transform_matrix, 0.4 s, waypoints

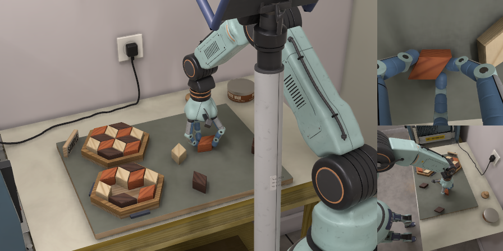R 509 158 50, -1 0 -100, 56 83 -1, 32, tips 0 -41 146, 13 9 145, -12 9 146. Base. Camera -928 630 1111, 80 -24 -55, -30 -96 -1
matrix: -0.829 0.558 -0.008 0.509 0.559 0.829 -0.004 0.158 0.004 -0.008 -1.000 0.050; gripper: 0.032; thumb: 0.000 -0.041 0.146; index: 0.013 0.009 0.145; middle: -0.012 0.009 0.146
base: 0.000 0.000 0.000

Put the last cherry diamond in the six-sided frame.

matrix: -0.839 0.544 -0.008 0.498 0.544 0.839 -0.003 0.179 0.005 -0.007 -1.000 0.083; gripper: 0.017; thumb: 0.000 -0.036 0.145; index: 0.011 0.005 0.144; middle: -0.010 0.003 0.144
